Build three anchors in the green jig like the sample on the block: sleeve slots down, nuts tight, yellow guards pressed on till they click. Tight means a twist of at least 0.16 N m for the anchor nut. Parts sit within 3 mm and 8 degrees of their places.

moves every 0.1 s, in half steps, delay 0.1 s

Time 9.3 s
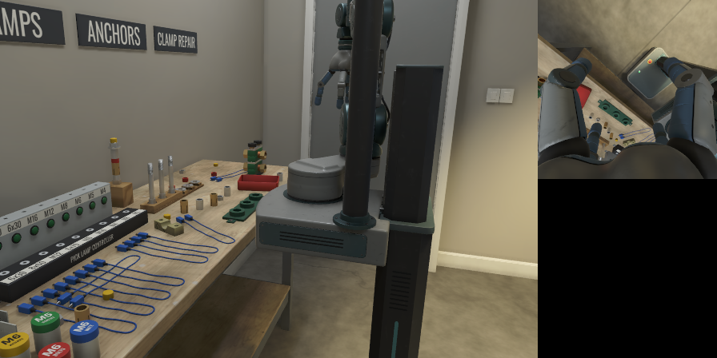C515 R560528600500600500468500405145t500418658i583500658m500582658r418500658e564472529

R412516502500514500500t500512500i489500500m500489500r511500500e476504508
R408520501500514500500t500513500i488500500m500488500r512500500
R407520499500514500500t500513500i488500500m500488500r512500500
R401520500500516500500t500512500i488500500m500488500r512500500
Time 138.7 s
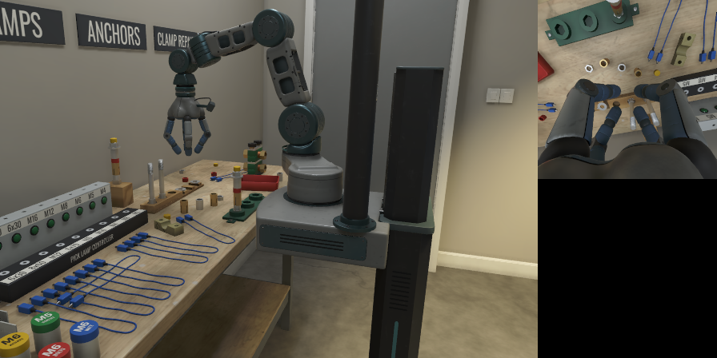C515 R433565581501600499404501471038t500472657i529500658m500529658r472500657e495480560

R406502538501474501500
R430508527501482501500
R454516517503488503500
R478516509
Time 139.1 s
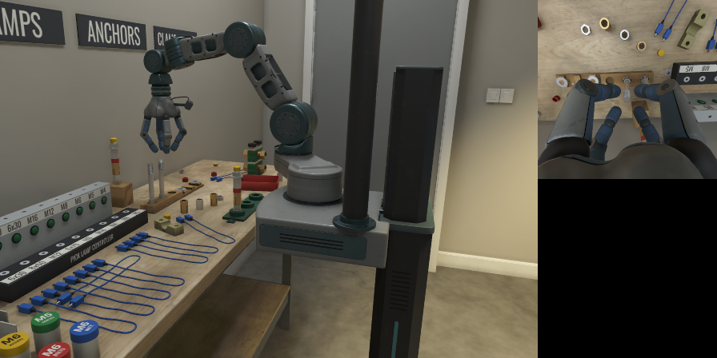C515 R416566588501600499410501456038t500472657i529500658m500529658r472500657e481487563

R492514503500498503500
R499510499
hold
hold
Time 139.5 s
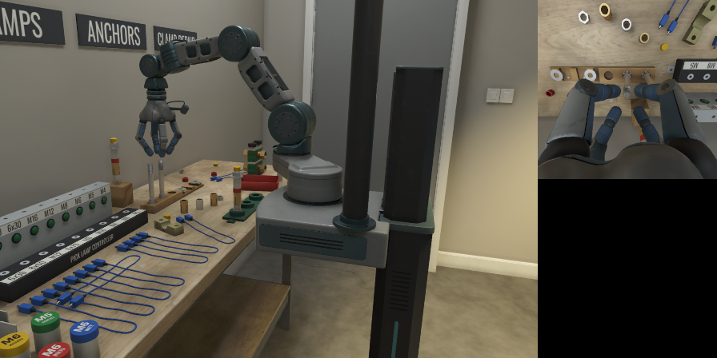C515 R414568589500600500411500454038t500472657i529500658m500529658r472500657e480487564

hold
R500512500
R500526500
R500542500
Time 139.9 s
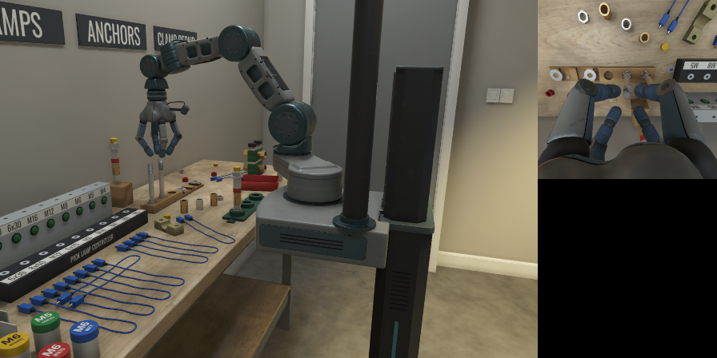C515 R414570589500600500411500454038t500472657i529500658m500529658r472500657e480488564

R500554500
R500560500
R500558500
R501548499
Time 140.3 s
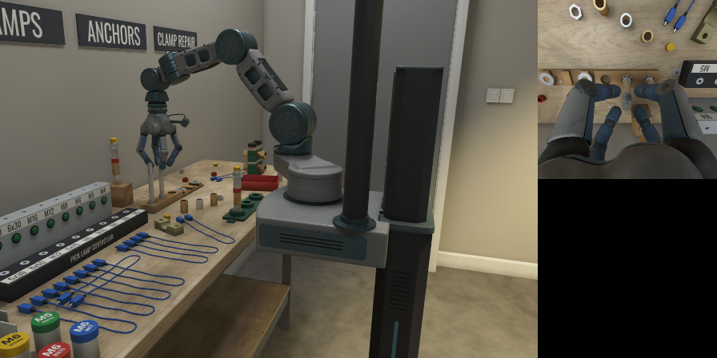C515 R414581589500600500411500454038t500472657i529500658m500529658r472500657e477491565

R500534500
R500518500
hold
hold
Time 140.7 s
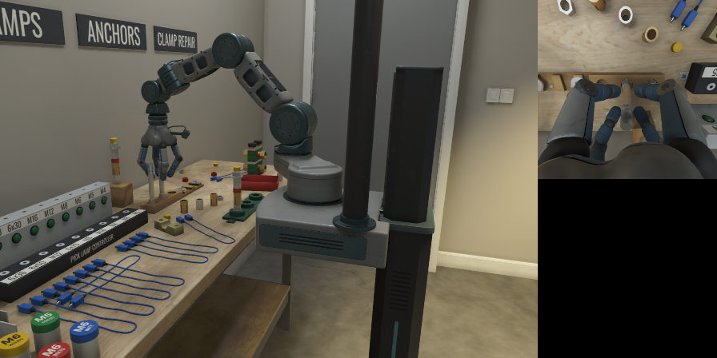C515 R414587589500600500411500454038t500472657i529500658m500529658r472500657e476492566

Rt500504500i495500500m500494500r505500500
hold
Rt500504500i495500500r505500500
Rt500504500i495500500m500494500r505500500
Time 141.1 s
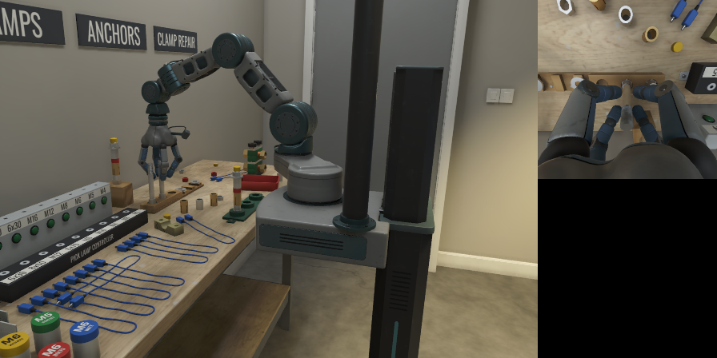C515 R414587589500600500411500454029t500475657i524500658m500524658r476500658e476492566

Rt500504500i495500500m500494500r505500500
Rt500504500i495500500m500494500r505500500
Rt500504500i495500500m500494500r505500500
Rt500504500i495500500m500494500r505500500
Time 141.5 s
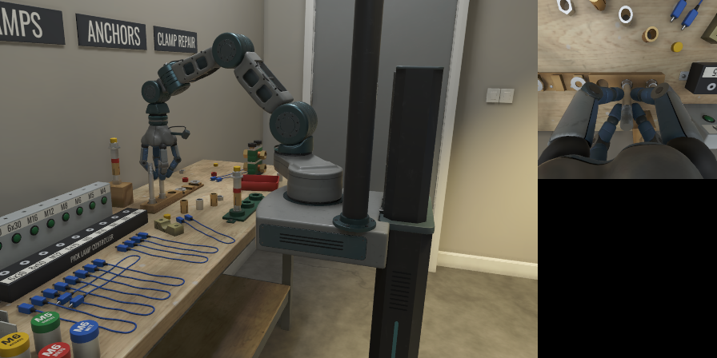C515 R414587589500600500411500454018t500480657i519500658m500517658r481500658e476492566

Rt500504500i495500500m500494500r505500500
Rt500504501i494500500m500494500r505500500
Rt500501500i498500499m500497499r502500499
Rt500506496i490500494m500489493r510500494
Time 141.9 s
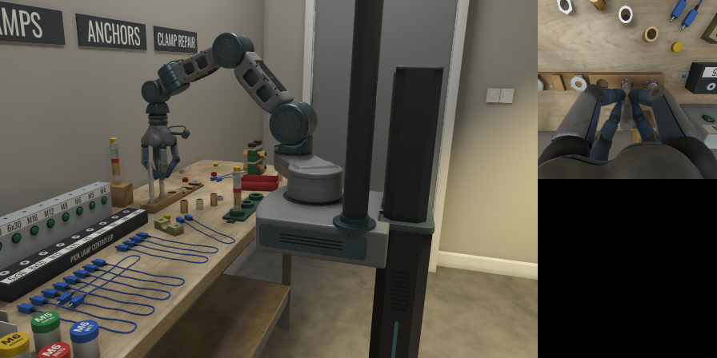C515 R414587589500600500411500454012t500483658i516500659m500514659r484500659e476492566

Rt500511493i482500489m500481488r518500489
Rt500514492i477500486m500476485r523500486
Ri478500487m500477486r522500487
Ri479500487
Rm500478486
hold
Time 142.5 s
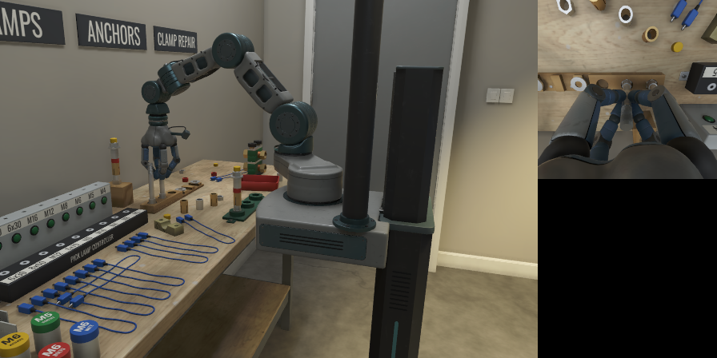C515 R414587589500600500411500454010t500484657i514500657m500513657r485500657e476492566

hold
R500482500
R503462500
R508436500
R518420498
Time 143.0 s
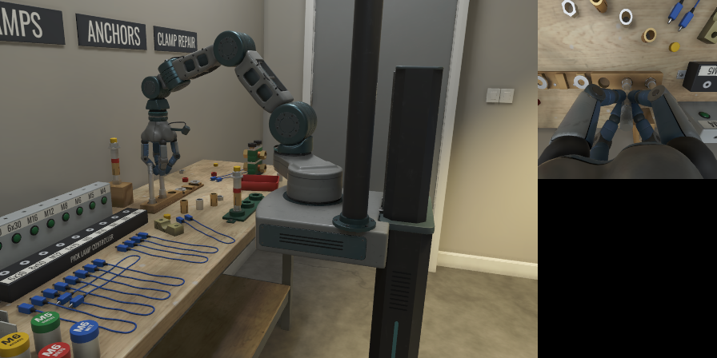C515 R415581589500600500411500454010t500484657i514500657m500513657r485500657e478489565

R542426496
R569446494
R590474492
R602496492
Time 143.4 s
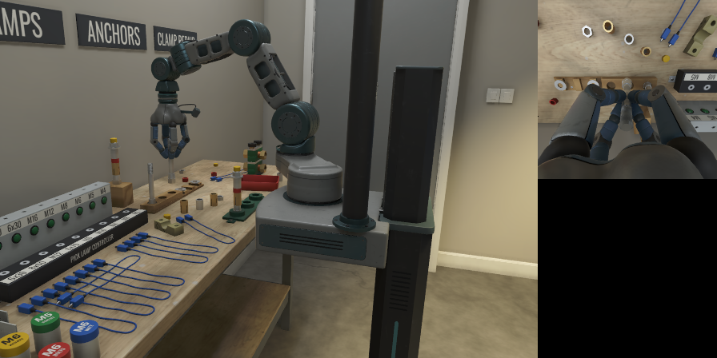C515 R428569587499600500411499455010t500484657i514500657m500513657r485500657e492482562

R609508490e592478491
R610510492e592482491
R610510492
R607512492
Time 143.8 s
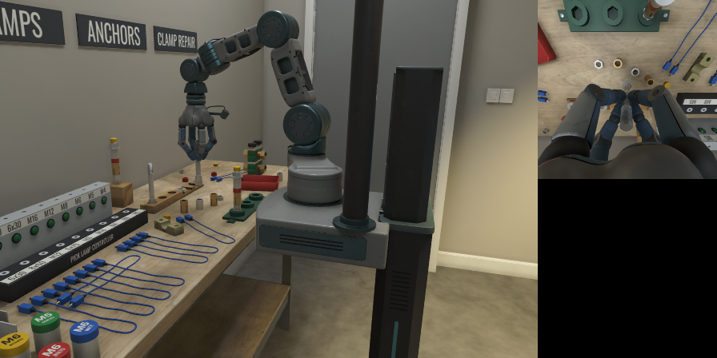C515 R450571585499600500411499455010t500484657i514500657m500513657r485500657e511477559

R609512490
R609510490
R604510492
R596512492
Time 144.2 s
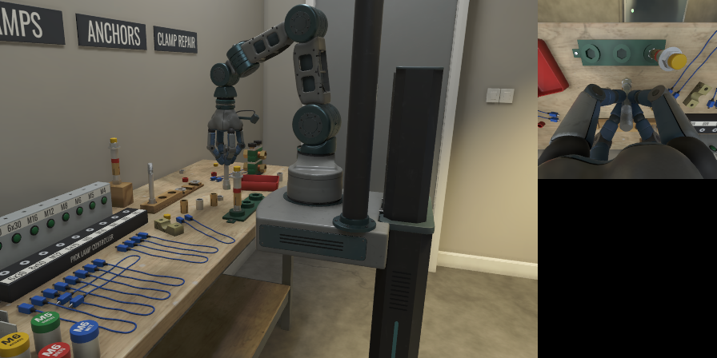C515 R473574583499600500411499454010t500484657i514500657m500513657r485500657e530474554

R572514494
R545518496
R521518498
R507514498
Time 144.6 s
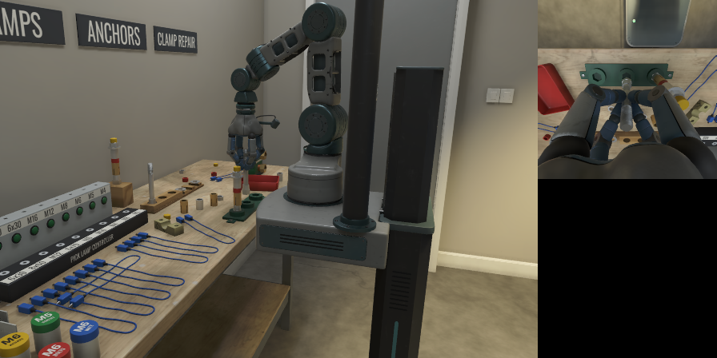C515 R484578582500600500411499454010t500484657i514500657m500513657r485500657e537474552

R500506500
R499502501
R499500501
hold
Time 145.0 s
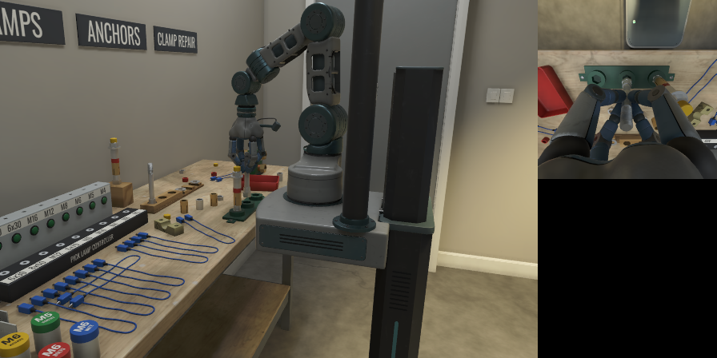C515 R484579582500600500411500454010t500484657i514500657m500513657r486500657e536474552

hold
R501506499
R501516499
R500520500
R499518501
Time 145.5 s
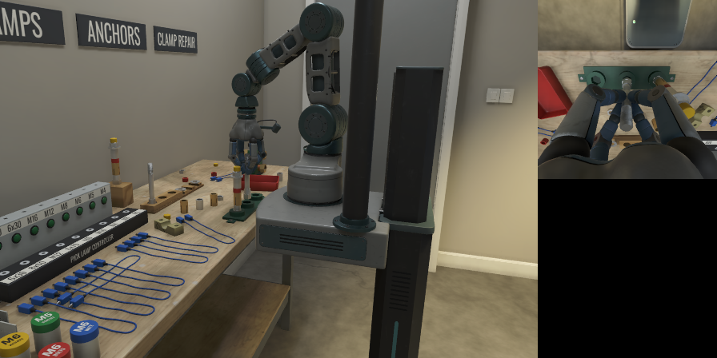C515 R484582582500600500411500454010t500484657i514500657m500513657r485500657e534474553

R500516500
R501514499
R501516499
R500516500
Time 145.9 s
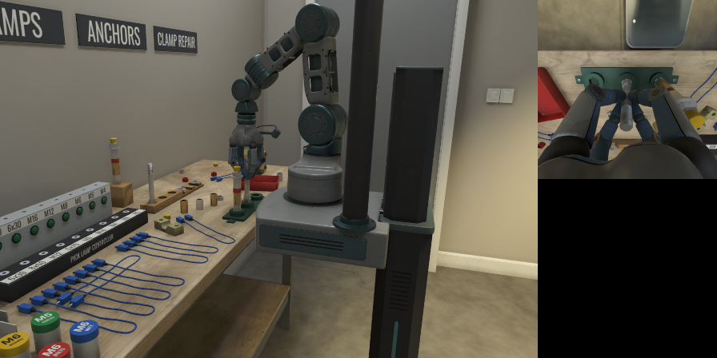C515 R484586582500600500411500454010t500484657i514500657m500513657r485500657e532474555

R500510500
hold
hold
hold
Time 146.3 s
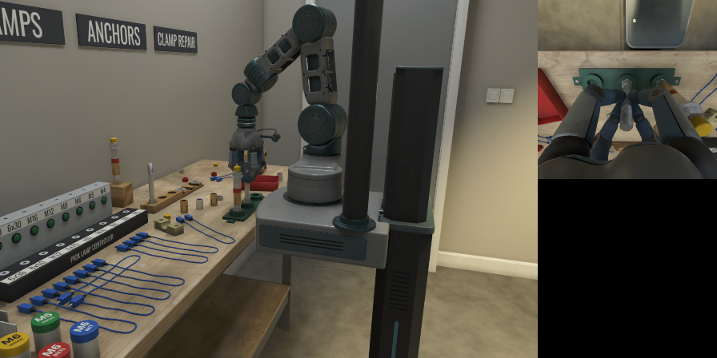C515 R484587582500600500411500454010t500484657i514500657m500513657r486500657e531474555

R500500500t500510495i484499491m500483490r516499491
Rt500503498i495500497m500494497r506500497
Rt500499500i501500500m500501500r499500500
Rt500497500i503500500m500503500r497500500
Rt500495500i505500500m500505500r495500500
Rt500486500i514500500m500517499r485500500
Rt500489501m500515500r487500500
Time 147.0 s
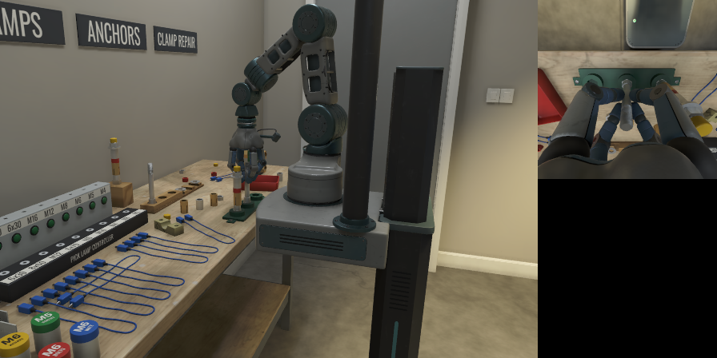C515 R484587582500600500411500454023t500477657i521500657m500519658r479500657e531474555

Rt500494501i509500500m500511500r491500500
Rm500504500
hold
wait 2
R500484500
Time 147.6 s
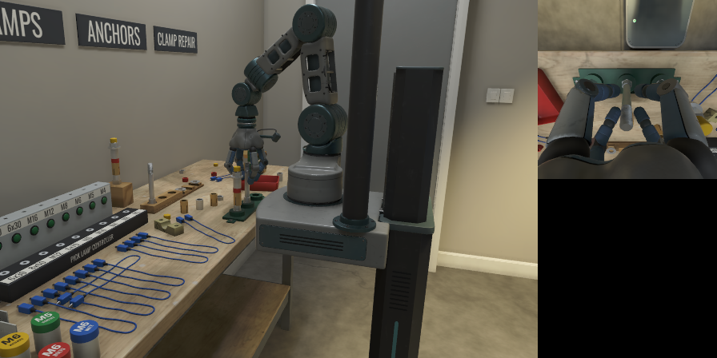C515 R484588582500600500411500454040t500471658i529500657m500530657r470500657e531474555

R500464500
R497436500
R496416499500502500500
R487408496500506500500
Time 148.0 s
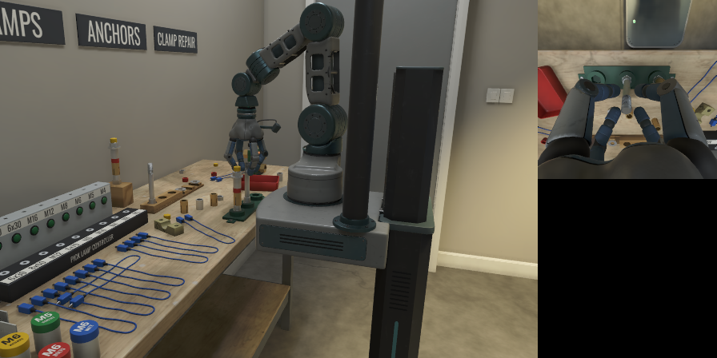C515 R484575582500600500411500455040t500471658i529500657m500530657r470500657e538474551

R476416494500512500500
R456446488500514497500
R437480485500516497500
R420514479499518499500
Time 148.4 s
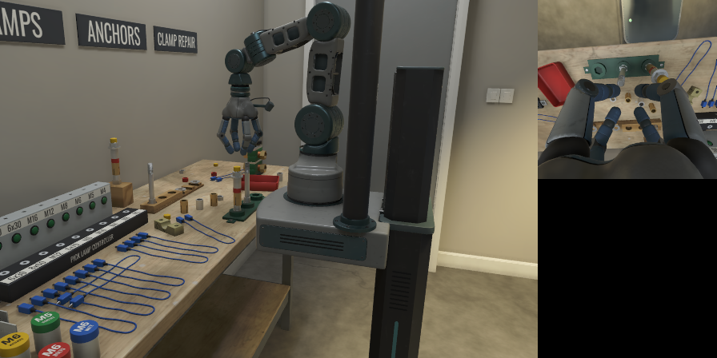C515 R476564580500600500407500464040t500471658i529500657m500530657r470500657e536474550

R412538477500520500500
R409556477500520500500e409508526
R413566478500520503500
R419572478500522503500
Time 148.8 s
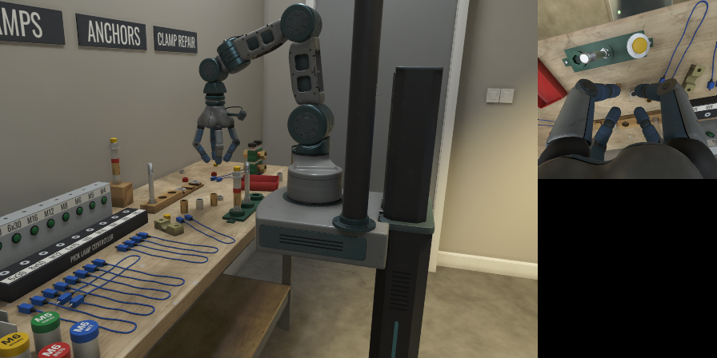C515 R457574575501600500403501477040t500471658i529500657m500530657r470500657e517475556

R419572478500522503500
R419572478501522501500
R426568482501520501500
R444558486500516503500
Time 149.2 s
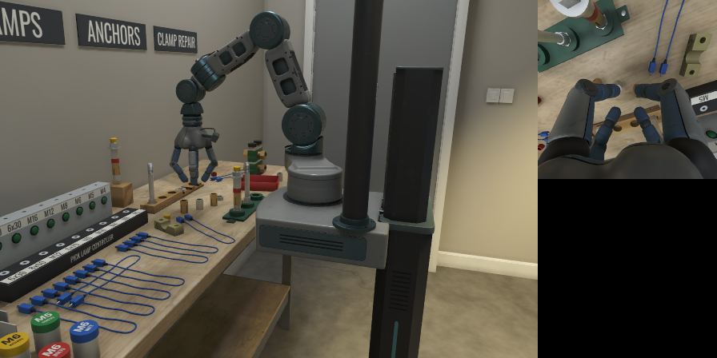C515 R441589571501600500400501493040t500471658i529500657m500530657r470500657e496481558

R464546491500510503500
R484530496
R494520500
R500510500
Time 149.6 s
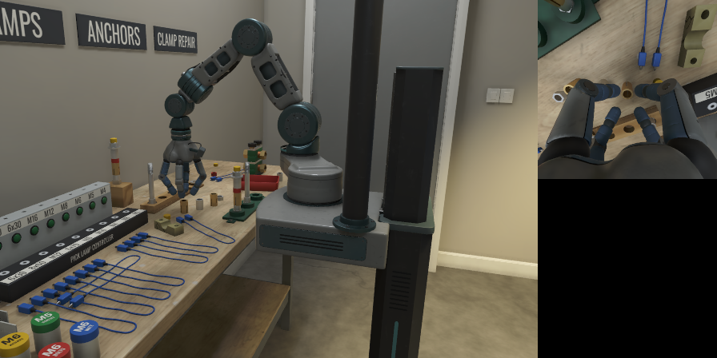C515 R436596570500600500400500498040t500471658i529500657m500530657r470500657e489484558

R500504500
hold
R500500500
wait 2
R501516501
R501532501
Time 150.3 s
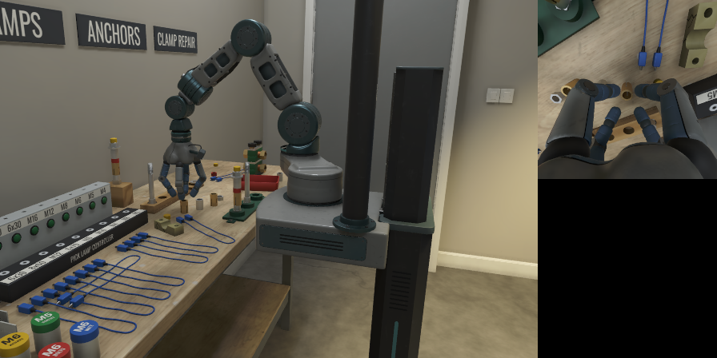C515 R436597570500600500400500497040t500471658i529500657m500530657r470500657e488484558

R500540500
R500538500
R500524500
hold
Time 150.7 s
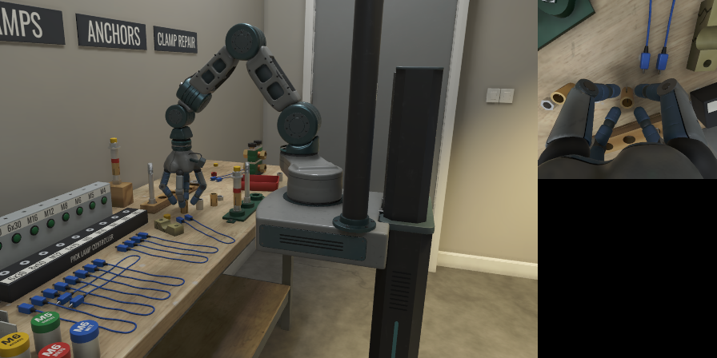C515 R436605570500600500400500498040t500471658i529500657m500530657r470500657e484487559

hold
Rt500506500i495500500m500495500r505500500
hold
Rt500506500m500495500
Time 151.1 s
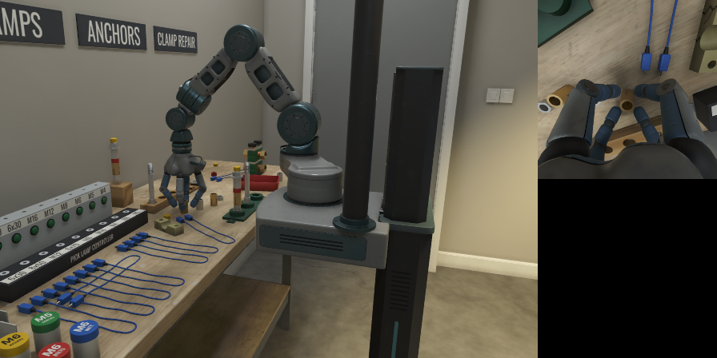C515 R436605570500600500400500497033t500475658i527500657m500527657r473500657e484487559

Rt500506500i495500500m500495500r505500500
Rt500506500i495500500m500495500r505500500
Rt500506500m500495500r505500500
Rt500506499i495500500m500495500r505500500
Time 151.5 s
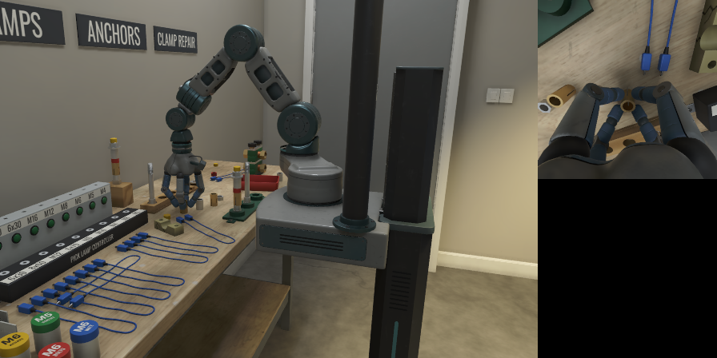C515 R436605570500600500400500497021t500481658i521500657m500522658r479500657e484487559

Rt500501499i495500500m500499500r505500500
Ri499500500m500500499r502500500
Rt500505498i496500498m500493497r504500498
Rt500509497i492500495m500489495r509500495
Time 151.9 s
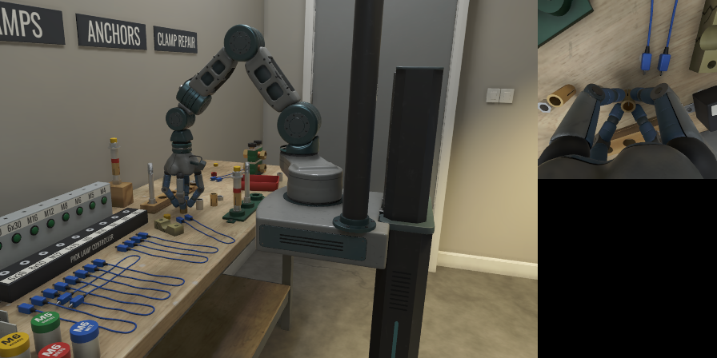C515 R436605570500600500400500497021t500482658i520500658m500522658r481500658e484487559

Rt500510496i488500494m500485494r512500494
Ri488500494
hold
Rm500487494
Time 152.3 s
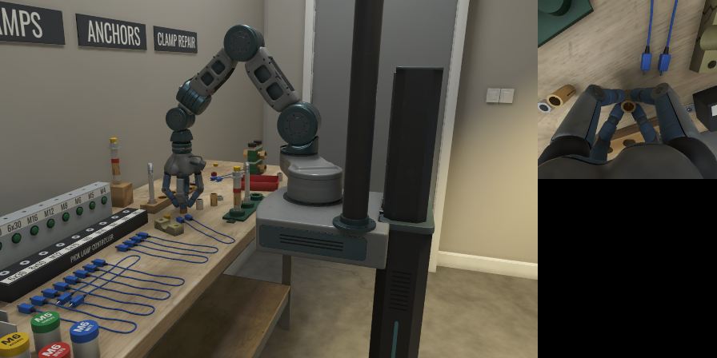C515 R436605570500600500400500497018t500484658i519500657m500521658r481500657e484487559

hold
hold
R503484500
R509464503
R530444509500496500500
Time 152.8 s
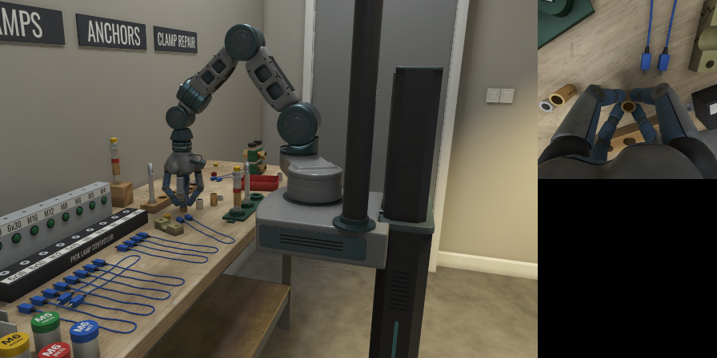C515 R436602570500600500400500497018t500484658i519500657m500521658r481500657e486485559

R553432514499490499500
R571426518500488500500
R580428521500486500500
R584428522499486499500
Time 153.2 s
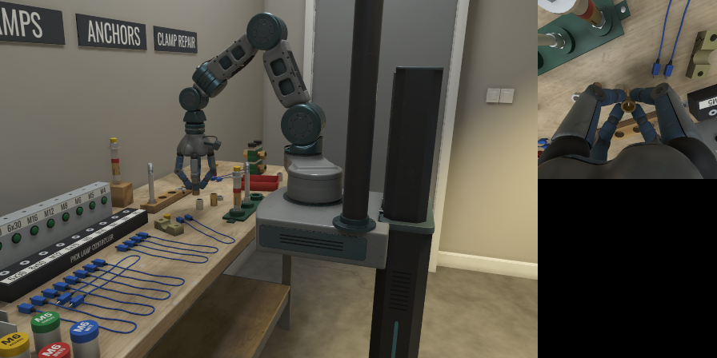C515 R450587574499600500401499489018t500484658i519500657m500521658r481500657e505478558

R584428522499486499500
R584426522500486497500
R583426521500488497500
R583428521500488497500
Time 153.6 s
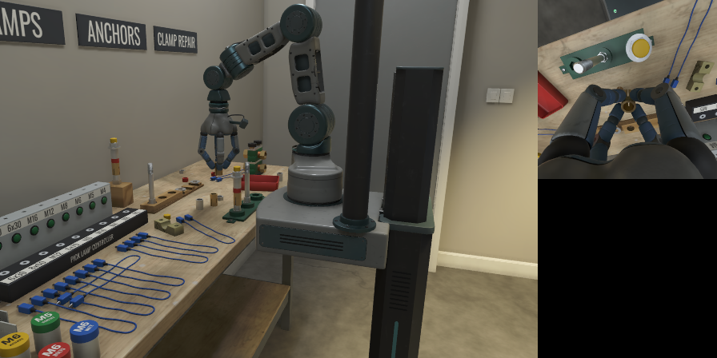C515 R468572578500600500402500480018t500484658i519500657m500521658r481500657e527474553

R581432522500488500500
R570442520500488500500
R557458516500490497500
R536490512
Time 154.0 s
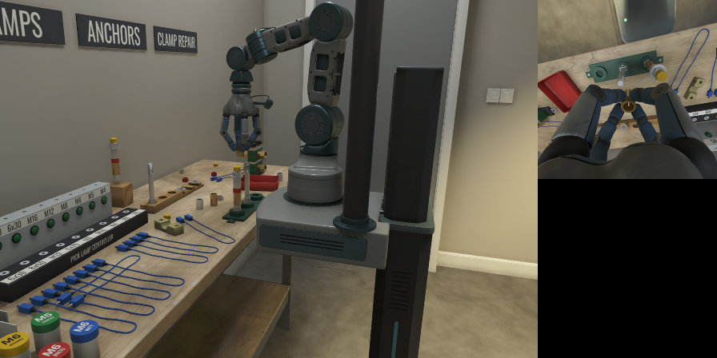C515 R483560581500600500404500472018t500484658i519500657m500521658r481500657e543474548

R519516507
R509524503
R503516500
R500508500
